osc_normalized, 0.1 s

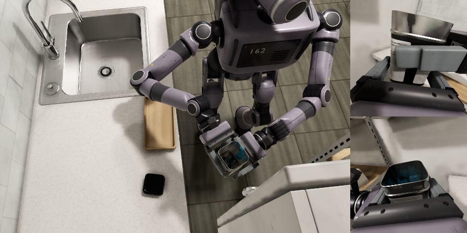R 577 -228 217, 88 42 -23, 43 -90 0, 78. L 564 -239 165, 42 -90 -11, -90 -43 6, 94. Camera 799 -415 1063, -43 2 -90, 10 99 -2

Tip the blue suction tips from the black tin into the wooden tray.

[0.000, 0.000, 0.000, 0.000, 0.000, 0.000, -0.43, -0.037, 0.082, -0.003, 0.000, 0.000, 0.000, -1.00]
